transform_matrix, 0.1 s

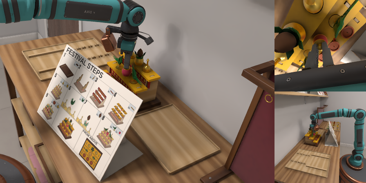R 695 252 919, 0 0 -100, -35 -94 0, 11. Base. Camera 457 -769 1543, 23 78 -59, 97 -21 10
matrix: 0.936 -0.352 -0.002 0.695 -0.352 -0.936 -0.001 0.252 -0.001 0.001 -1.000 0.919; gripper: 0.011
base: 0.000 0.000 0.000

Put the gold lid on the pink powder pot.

matrix: 0.936 -0.352 -0.003 0.695 -0.352 -0.936 -0.001 0.252 -0.002 0.002 -1.000 0.918; gripper: 0.033
